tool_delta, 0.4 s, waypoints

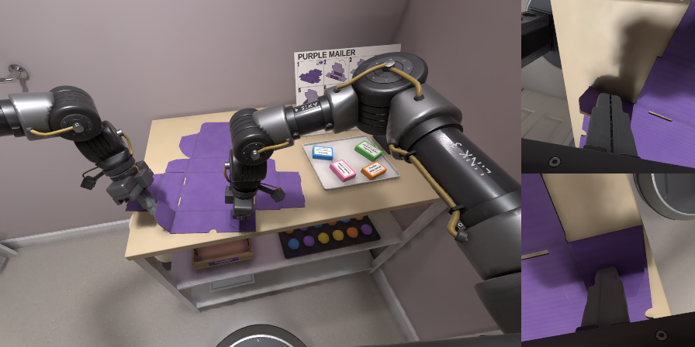R -56 549 326, -13 99 0, 2 0 -100, 0. L -286 508 321, 29 92 -24, -1 26 97, 0. Base. Head -4 49. Camera 1409, 0 75 66, 100 0 0

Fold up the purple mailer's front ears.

R499500506500500500500 L459502522476499507505
